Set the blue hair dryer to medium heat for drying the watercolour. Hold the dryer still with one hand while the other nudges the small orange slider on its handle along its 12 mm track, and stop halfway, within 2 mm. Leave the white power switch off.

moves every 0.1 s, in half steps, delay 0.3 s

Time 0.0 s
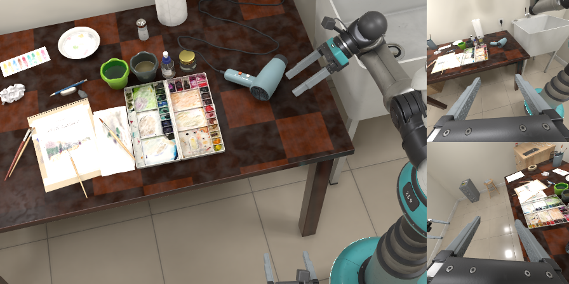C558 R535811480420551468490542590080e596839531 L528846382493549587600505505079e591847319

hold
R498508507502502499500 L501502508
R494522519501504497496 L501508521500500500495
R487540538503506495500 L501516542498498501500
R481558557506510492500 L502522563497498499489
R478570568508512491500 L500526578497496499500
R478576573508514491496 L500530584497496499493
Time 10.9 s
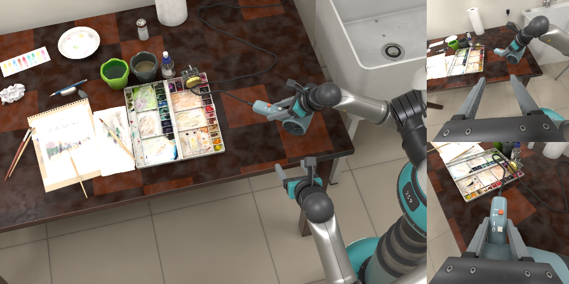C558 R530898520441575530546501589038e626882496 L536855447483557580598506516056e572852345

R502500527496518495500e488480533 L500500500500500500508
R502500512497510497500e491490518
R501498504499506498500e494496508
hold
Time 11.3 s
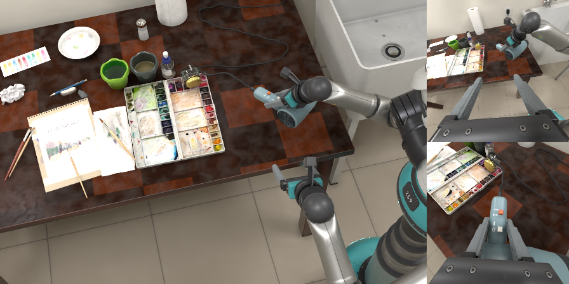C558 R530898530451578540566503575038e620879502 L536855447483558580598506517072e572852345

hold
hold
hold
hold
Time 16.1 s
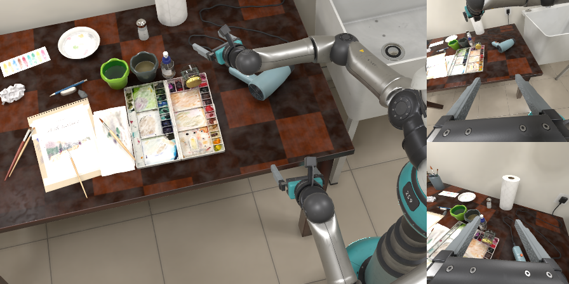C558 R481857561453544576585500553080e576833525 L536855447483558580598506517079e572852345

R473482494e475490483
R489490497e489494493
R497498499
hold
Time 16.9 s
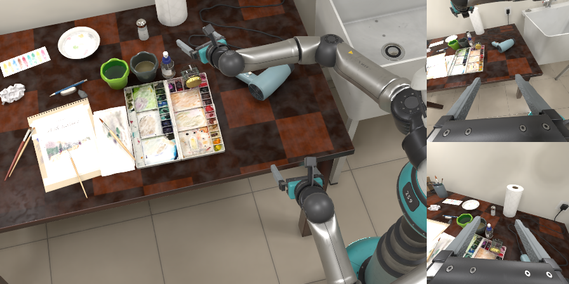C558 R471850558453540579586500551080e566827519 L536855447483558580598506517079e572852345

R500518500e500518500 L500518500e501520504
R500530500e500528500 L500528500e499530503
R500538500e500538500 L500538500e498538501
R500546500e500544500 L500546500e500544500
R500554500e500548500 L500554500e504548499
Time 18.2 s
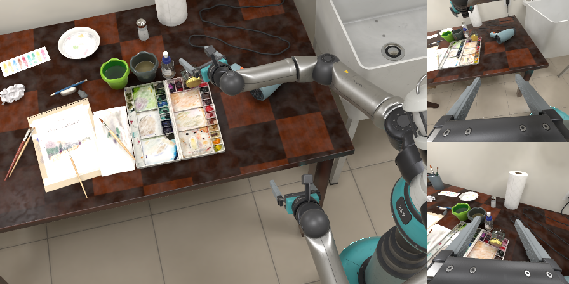C558 R471873558453540579586500551080e566848519 L536878447483558580598506517079e572873345

R500540500e500540500 L500540500e498540501
R500542500e500542500 L500542500e498542501
R500544500e500544500 L500544500e500544500
R500542500e500544500 L500542500e500542500
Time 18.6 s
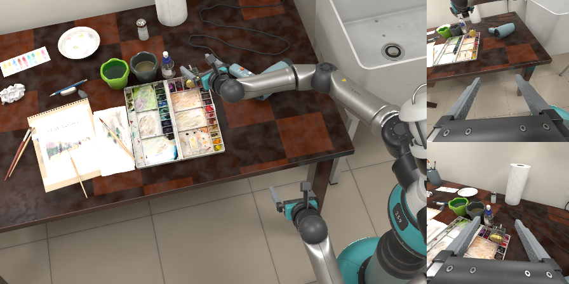C558 R471882558453539579586500551080e566857519 L536887447483558580598506517079e572883345

R500540500e500542500 L500540500e500540500
R500540500e500540500 L500540500e500540500
R500540500e500540500 L500540500e498540501
R500532500e500540500 L500532500e496536501
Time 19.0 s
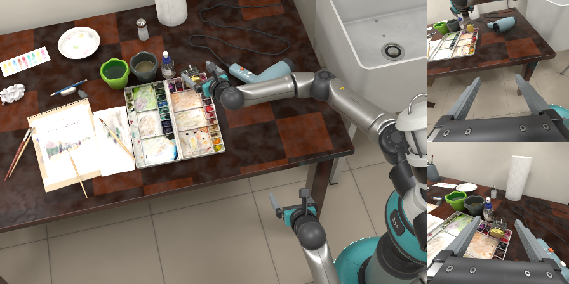C558 R471891558453540579586500551080e566867519 L536897447483558580598506517079e572892345

R500522500e500530500 L500522500e494526502
L500510500e497512503
hold
hold
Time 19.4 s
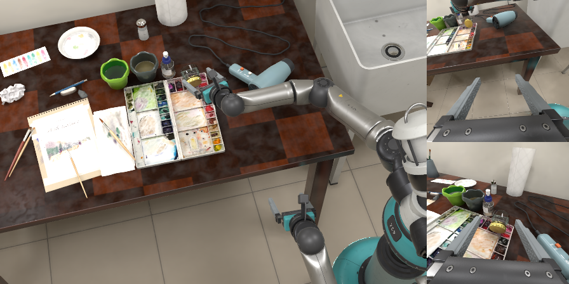C558 R471899558453540579586500551080e566876519 L536904447483558580598506517079e572901345

hold
hold
R497518509503504501500e496502495
R492536520505508503500e483498487
R486550534508514506500e468496473
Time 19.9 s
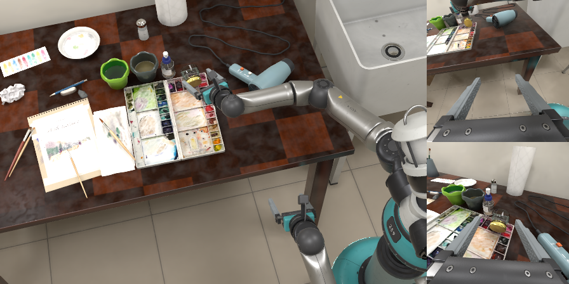C558 R471900558453540579586500551080e566877519 L536905447483558580598506517079e572902346

R481554546511518507500e453504454
R481544546510514505500e452508450
R483532539e461510458
R485520532e472506465
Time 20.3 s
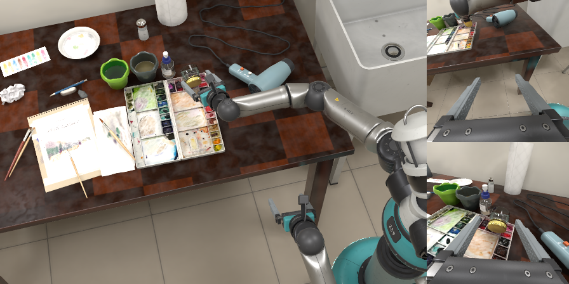C558 R470906563457535583589500546080e562877516 L536905447483558580598506517079e572902346

R487516525e472508467
R490510516e479508473
R496506508
hold
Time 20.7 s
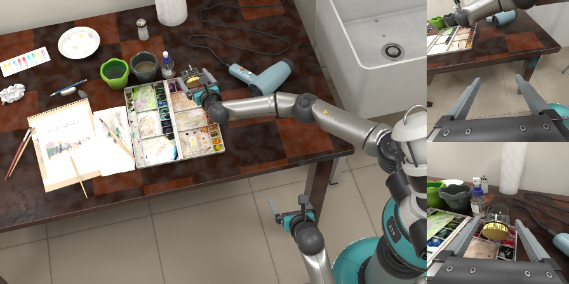C558 R466913572462530587592500540080e553879506 L536905447483558580598506517079e572902346

hold
R500500500500502500460
R501500502500502500460
R500502500500500500460
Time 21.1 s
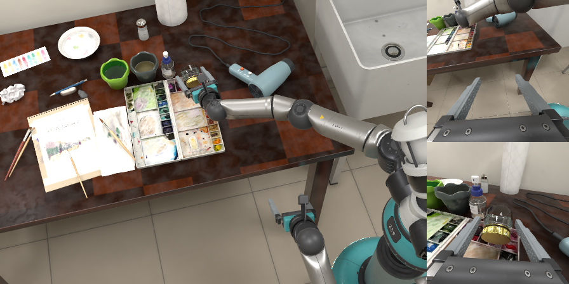C558 R465914574462530587591500540080e551880503 L536905447483558580598506517079e572902346

R503502501500500500460 L500500500
R500500500500500500490
R500500500500500500490
R500502500500500500490
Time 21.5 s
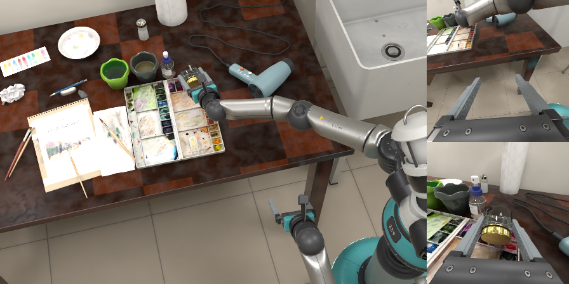C558 R465914574462530587592500540062e550880502 L536905447483558580598506517079e572902346

hold
hold
hold
hold
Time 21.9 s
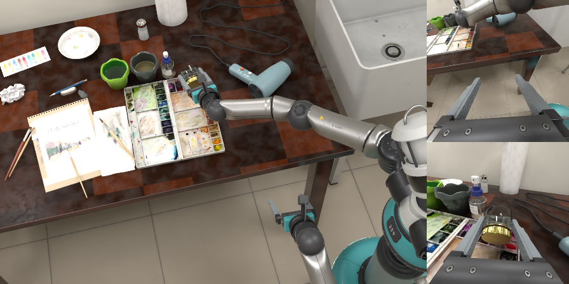C558 R465914574462530587592500540061e550880502 L536905447483558580598506517079e572902346

R503488497
R508474491497500499500e518468530
R518462479491500499500
R527458466484502495500
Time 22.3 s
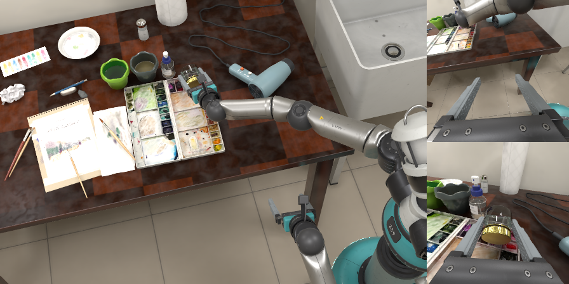C558 R465914574462530587592500540061e550880502 L536905447483558580598506517079e572902346

R530464463474502492500
R529474459468502492500
R531482460463504491500
R531488460463504491500
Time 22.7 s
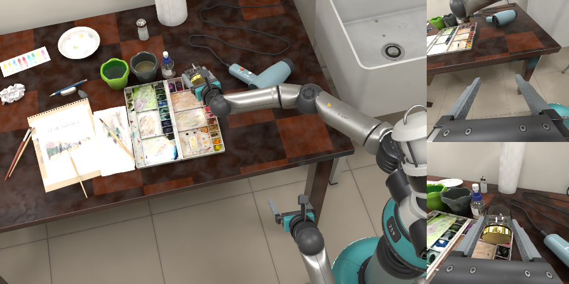C558 R469907569464539585592502539061e556872511 L536905447483558580598506517079e572902345

R531490460463504491500
R529492461465504490500
R529496459465504490500
R531498460463504489500
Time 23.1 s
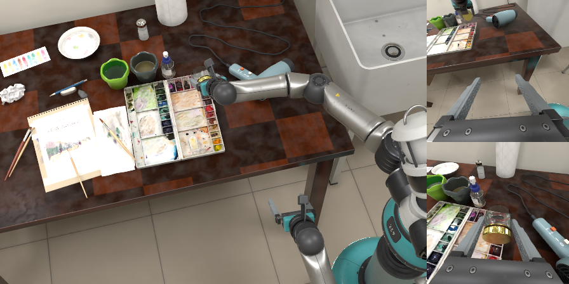C558 R476904560469563571593506535061e562866516 L536905447483558580598506517079e572902346

R532498462463504489500
R531500460465504490500
R531502460463504491500
R529502461463504491500
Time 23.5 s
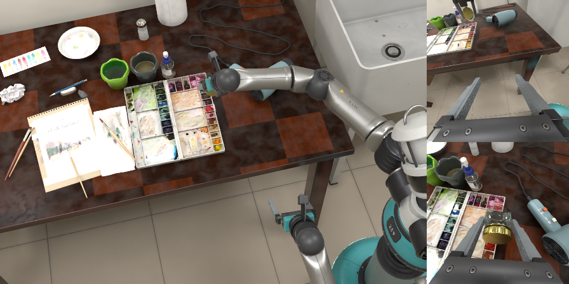C558 R483904551476582552595508530061e563864518 L536905447483558580598506517079e572902346

R529502461465502490500
R531504460465502490500
R531506460463504491500
R531506460463504489500
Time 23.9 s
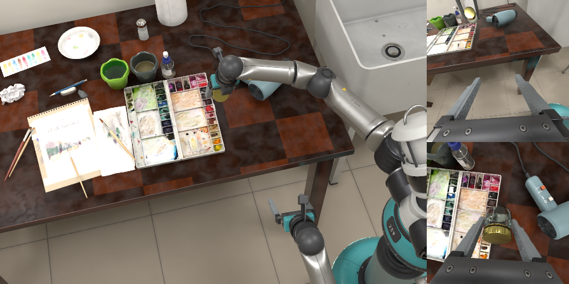C558 R489904542483595528596510524061e564862518 L536905447483558580598506517079e572902346

R531506460463504489500
R531508460465504490500
R533510460465504490500
R531510460463504491500
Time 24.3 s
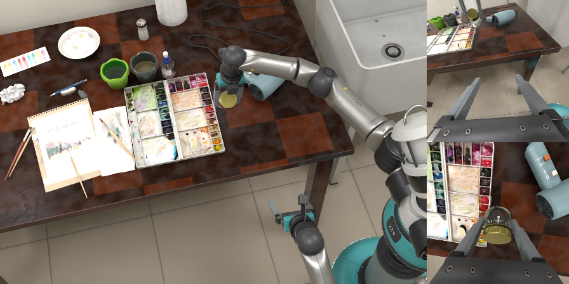C558 R496906533490600501598509519061e565862519 L536905447483558580598506517079e572902346

R532512462463504489500
R531516460463502489500
R529522461468502492500
R527526466472504492500
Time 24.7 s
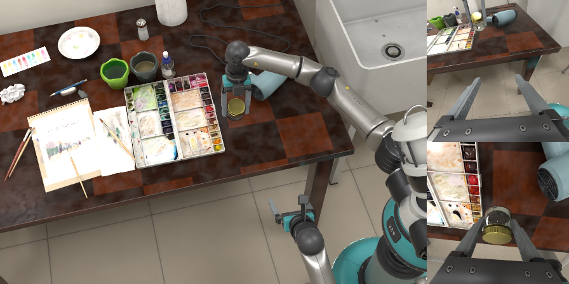C558 R503908524496596474599508513061e568864521 L536905447483558580598506517079e572902346

R521528474482502495500
R514528485
R508522493
R503516497
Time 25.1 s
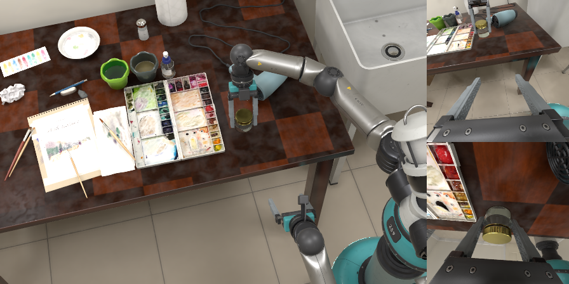C558 R508913516501588452599504509061e571868523 L536905447483558580598506517079e572902345

R500510500
hold
R500500500
hold
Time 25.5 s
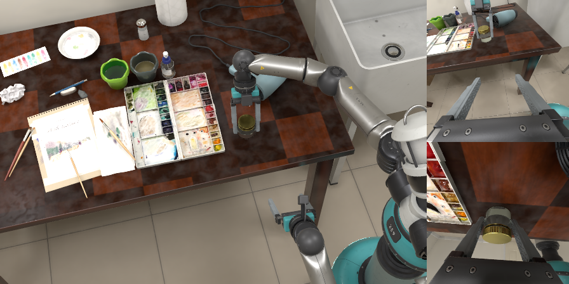C558 R510918515501587451599504510061e574870525 L536905447483558580598506517079e572902346

hold
R500500500
R500504500500500500519
hold
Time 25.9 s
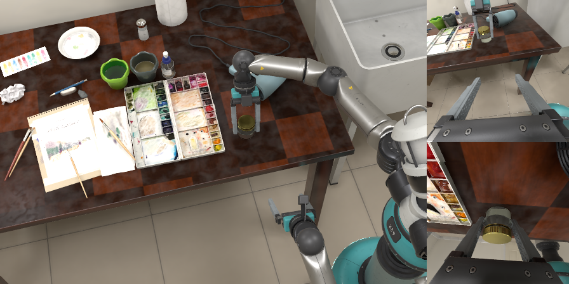C558 R510918515501587452599505510061e574870525 L536905447483558580598506517079e572902346

hold
hold
hold
R500498500507500502500
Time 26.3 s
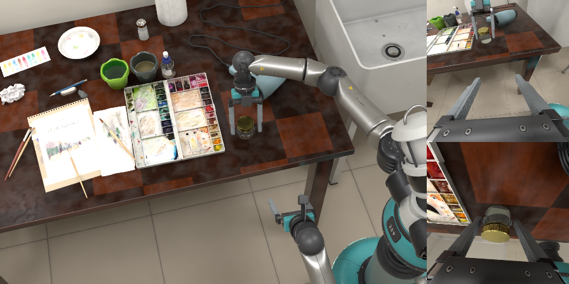C558 R510919515501587452599505510079e574870525 L536905447483558580598506517079e572902346

R501498502512498504500
R499498503520496508500
R499498503527494510500
R499496503531494511500
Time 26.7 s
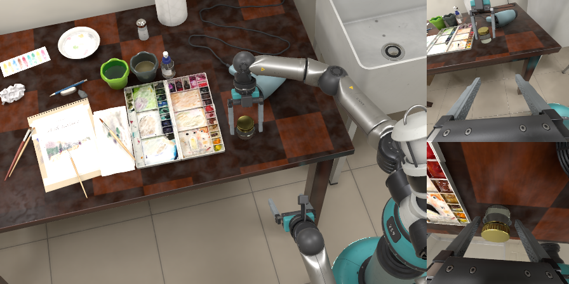C558 R510918515500589455599505510080e575870526 L536905447483558580598506517079e572902346

R499496504531494511500
R499496504531494511500
R499498503531494511500
R499498503533494510500
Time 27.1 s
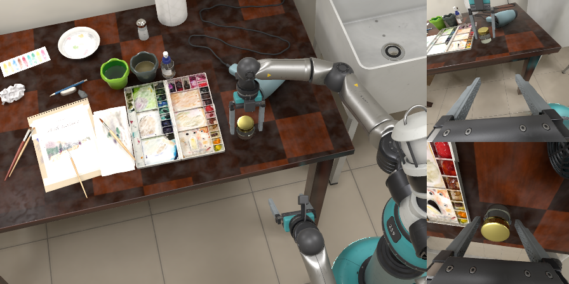C558 R510918516495596473598509516080e579869528 L536905447483558580598506517079e572902346

R499498504531494511500
R499498504531494511500
R501500504531494511500
R499500503531494511500
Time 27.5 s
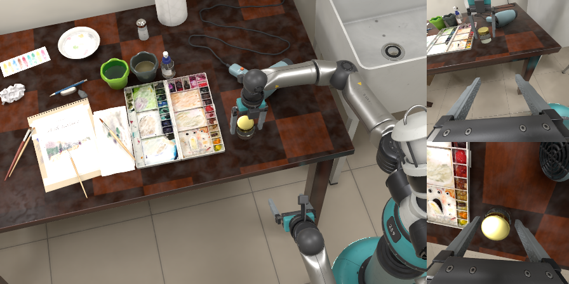C558 R509917516488599497596512524080e582868529 L536905447483558580598506517079e572902346

R499500504531494511500
R499500503531492511500
R499500503530494509500
R499500503530494509500
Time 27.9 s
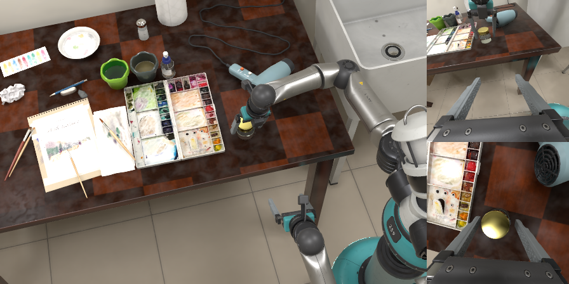C558 R509917517480596520594513531080e583868530 L536905447483558580598506517079e572902346

R499500503531494511500
R499500504531494511500
R499500503531494511500
R499500503531494511500
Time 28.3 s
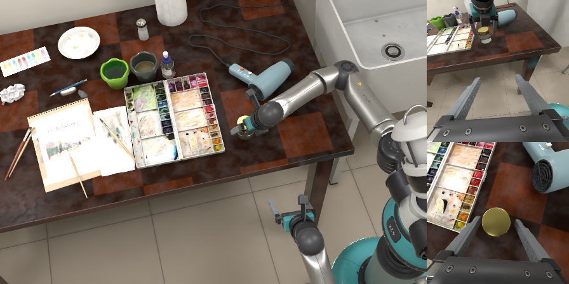C558 R509917518471587541591512540080e583869530 L536905447483558580598506517079e572902346

R499500503531492511500
R499502503531492511500e486504496
R499502503531494511500
R499500503531494511500
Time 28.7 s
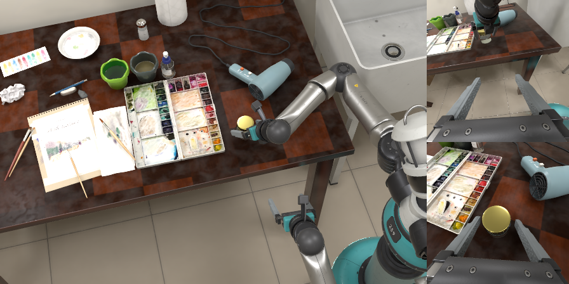C558 R509916518462572558588509546080e581870529 L536905447483558580598506517079e572902346

R500504500531494511500
R500502500524496509500
R498502501517496507500
R499500503512498504500
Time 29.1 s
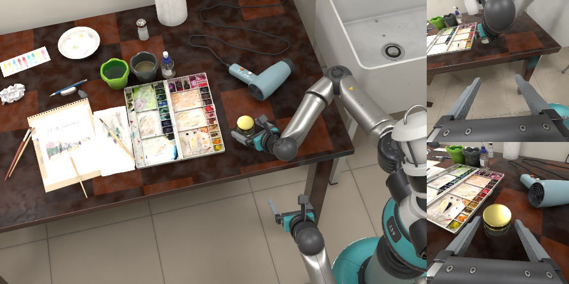C558 R508917519454553571585503553080e578872527 L536905447483558580598506517079e572902345

hold
hold
hold
R500502500500500500460
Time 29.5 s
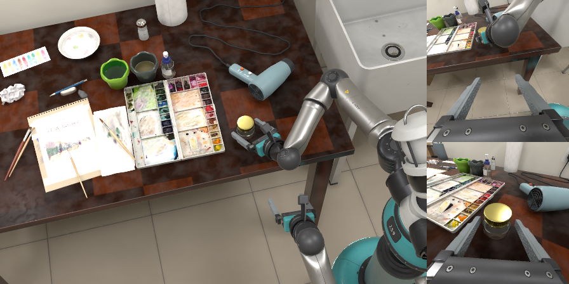C558 R508917519450542576583500555080e576874526 L536905447483558580598506517079e572902345

R500500500500500500460
R500500500500500500460
R500500500500500500460
R500500500500500500490
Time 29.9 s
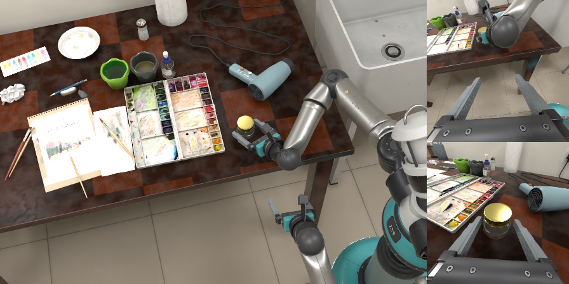C558 R508917519450542576584500555069e576874526 L536905447483558580598506517079e572902345

R500500500500500500490
R500500500500500500490
hold
hold
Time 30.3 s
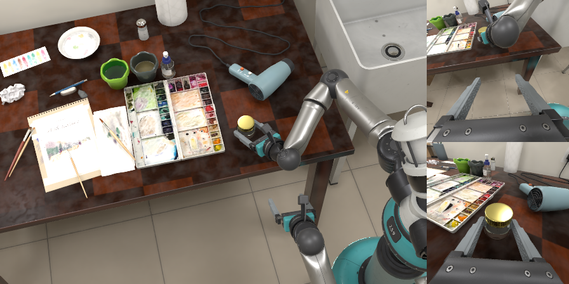C558 R508917519450542576584500555061e576874526 L536905447483558580598506517079e572902345

hold
hold
R499488503
R495476510500498500500
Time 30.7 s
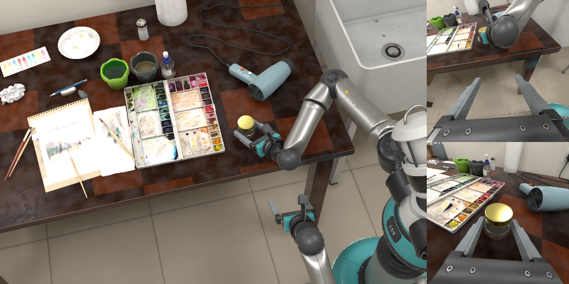C558 R508917519450542576584500555061e576874526 L536905447483558580598506517079e572902345

R480462530500494500500
R468456550500492500500
R459460566500492500500
R454468576501490502500
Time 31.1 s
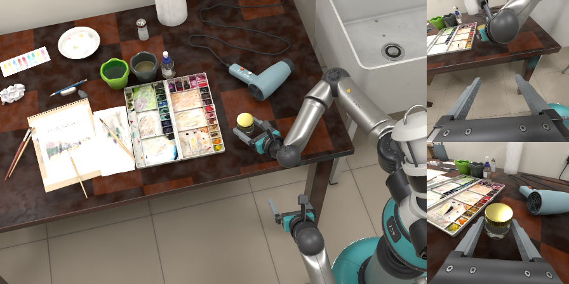C558 R507914521449542575583500556061e577873527 L536905447483558580598506517079e572902345

R449476582501488502500
R448482585501488502500
R446488585501490502500
R447492583500490500500
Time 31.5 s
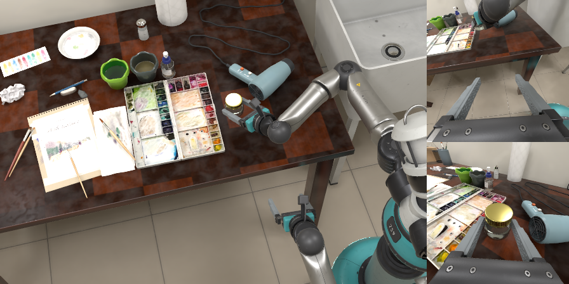C558 R498906536444542572579500561061e585870530 L536905447483558580598506517079e572902345

R448496585500490500500
R446502585501490502500
R445508583501490502500
R445512583500490500500
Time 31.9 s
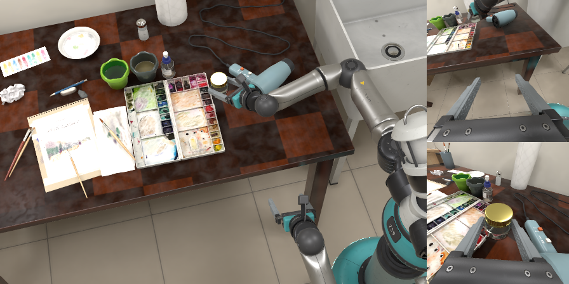C558 R487903555439542567574500567061e588869531 L536905447483558580598506517079e572902345

R448520580500490500500
R452526577500492500500e441508473
R460534564500494500500e434510465
R466532549
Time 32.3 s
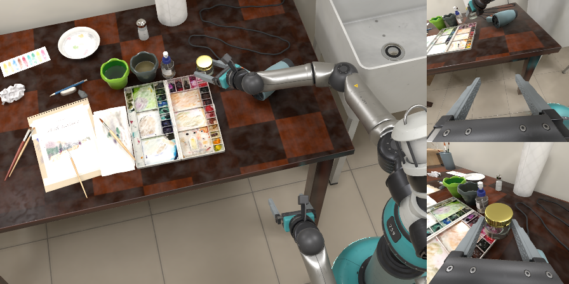C558 R476905574434542563569500572061e582871529 L536905447483558580598506517079e572902345

R477536533
R487528519
R494522508
R497518503
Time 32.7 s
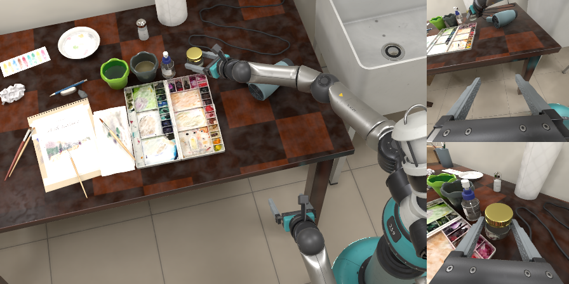C558 R468912588432542560566500575061e569874522 L536905447483558580598506517079e572902345

R497514503
R498508501
hold
hold
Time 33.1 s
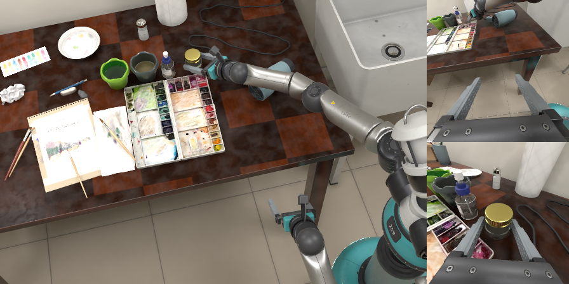C558 R467916590432542561566500575061e562878516 L536905447483558580598506517079e572902345

R500508500498500501519
hold
hold
hold
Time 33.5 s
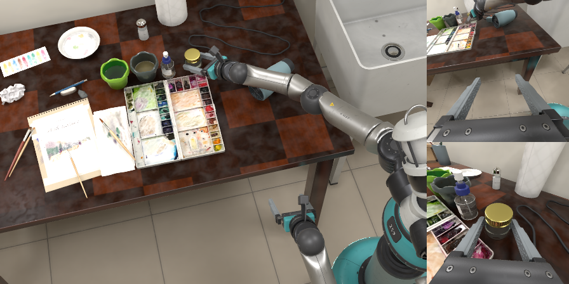C558 R467916590432541561567500575061e561878515 L536905447483558580598506517079e572902345

hold
R500502500
R503498497
R510488491
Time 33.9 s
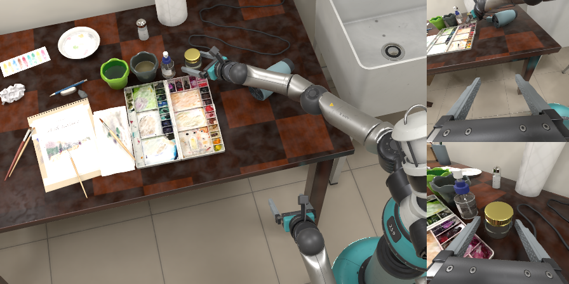C558 R467917590432542560567500575080e561879515 L536905447483558580598506517079e572902345

R520478485
R532464475
R539452466
R548438459502498499500
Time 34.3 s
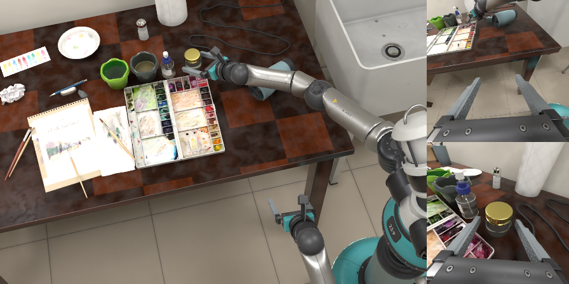C558 R468916589432542560567500575080e564877518 L536905447483558580598506517079e572902345

R554430453
R556428452
R556426452e566494521
R554428453e558500517
